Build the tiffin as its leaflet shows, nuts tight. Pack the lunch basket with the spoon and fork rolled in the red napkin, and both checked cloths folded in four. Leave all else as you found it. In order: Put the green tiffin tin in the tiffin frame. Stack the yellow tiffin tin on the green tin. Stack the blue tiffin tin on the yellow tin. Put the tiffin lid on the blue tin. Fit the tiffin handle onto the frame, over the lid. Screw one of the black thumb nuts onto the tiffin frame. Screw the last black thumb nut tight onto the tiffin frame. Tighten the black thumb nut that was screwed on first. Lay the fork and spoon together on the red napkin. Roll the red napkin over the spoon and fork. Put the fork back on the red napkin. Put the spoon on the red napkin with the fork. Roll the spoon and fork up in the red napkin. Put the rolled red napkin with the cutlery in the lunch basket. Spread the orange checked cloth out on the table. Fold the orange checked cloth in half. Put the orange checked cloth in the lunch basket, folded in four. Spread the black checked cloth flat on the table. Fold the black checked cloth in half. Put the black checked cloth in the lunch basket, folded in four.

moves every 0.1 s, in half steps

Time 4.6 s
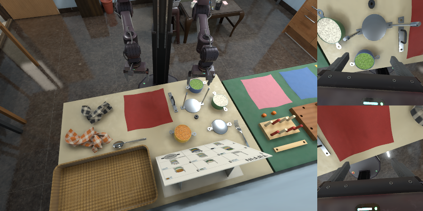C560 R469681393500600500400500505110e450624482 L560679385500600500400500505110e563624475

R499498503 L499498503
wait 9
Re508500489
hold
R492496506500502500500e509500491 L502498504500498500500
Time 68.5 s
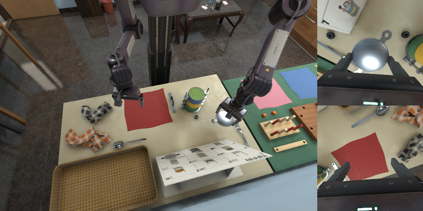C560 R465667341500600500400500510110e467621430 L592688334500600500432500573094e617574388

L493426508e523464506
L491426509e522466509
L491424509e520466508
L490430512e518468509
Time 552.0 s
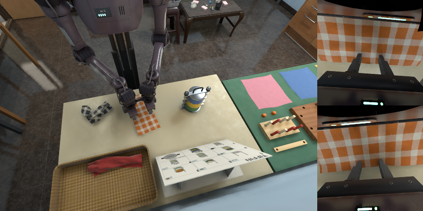C560 R462714350500600500539500408044e398648413 L486714360500600500462500592044e503648448

R499502503 L499504503
R499502503500502500500
hold
R499502503500500500500
R499502503500500500494 L499504503500500500493
hold
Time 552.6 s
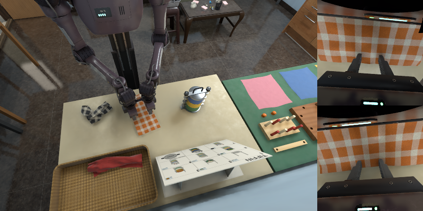C560 R462714350500600500538500408044e398648413 L486714360500600500462500592044e503648448

R499502503500500500494
L499504503501500502504
hold
L499504503500500500500
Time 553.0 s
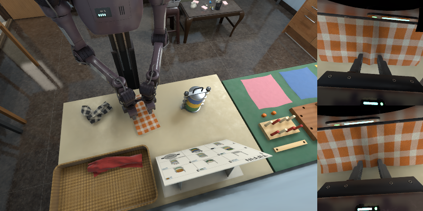C560 R462714350500600500538500408038e398648413 L486714360500600500462500592038e503648447

R499502503500500500495 L499504503500500500496
hold
hold
hold
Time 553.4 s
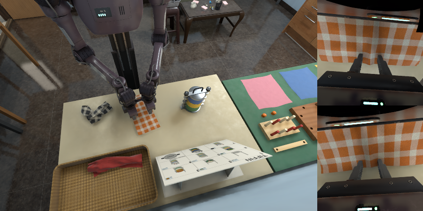C560 R462714350500600500538500408036e398648413 L486714360500600500462500592038e503648447

hold
hold
R498502501500500500496 L500504504500500500495
hold
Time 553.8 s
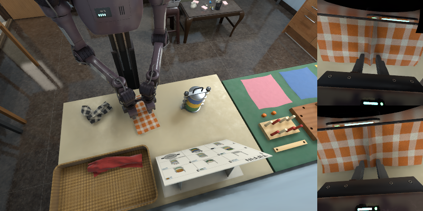C560 R462714350501600500538500408030e398648413 L486714360500600500462500592030e503648448

hold
R497502504500500500495 L499504503500500500495
hold
hold
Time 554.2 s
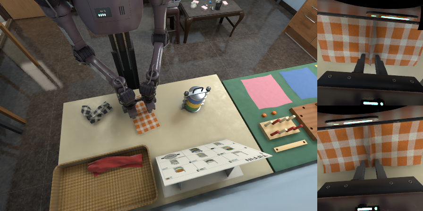C560 R462714350501600500538500408025e398648413 L486714360500600500462500592025e503648448

R498502501501500502495 L499504503500500500495
hold
R499502503
R499502503498500501496 L500504504500500500496
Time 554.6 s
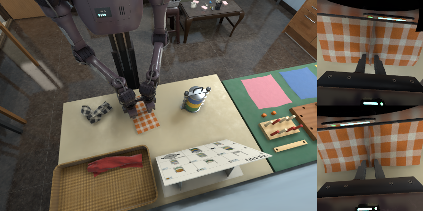C560 R462714350500600500538500408020e398648413 L486714360500600500462500592020e503648448

hold
R496502502500500500500
R496502502500500500495 L499504503500500500494
hold
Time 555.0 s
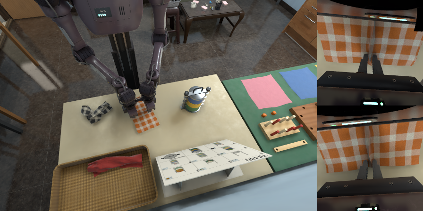C560 R462714350500600500538500408012e398648413 L486714360500600499462501592011e503648448

R499502503
R499502503500500500495 L501504502502500499496
hold
R498502501500500500503 L500504504
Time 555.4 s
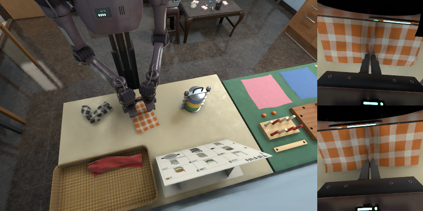C560 R462714350500600499538499408005e398648413 L486714360500600500462500592006e503648447

R498502501500500500495 L500504504500500500495
hold
hold
hold
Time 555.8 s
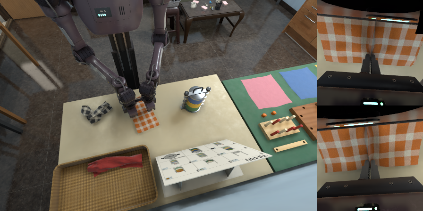C560 R462714350501600499538499408003e398648413 L486714360500600500462500592003e503648448

hold
hold
R497490504 L500492504
R497478504 L500480504
R499470503 L499472503
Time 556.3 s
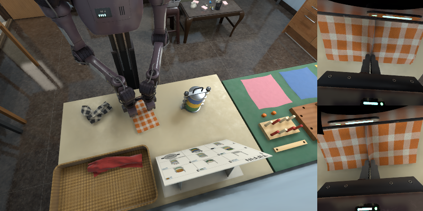C560 R462711350500600500538499408003e397648413 L486712360500600500462500592002e503648448

R498470501 L499470503
R498470501 L498470501
R499470503 L498470501
R499472503 L501472502
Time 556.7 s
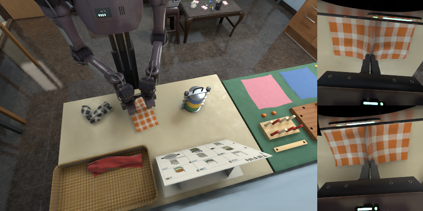C560 R462705350500600499538499408003e396648412 L486705360500600500462500592002e501648449

R498470501 L501470502
R498462496500502500500 L498462496498502501500
R496456496498504501500 L496456493497502499500
R495452494497504499500e491500482 L496452491497502499500
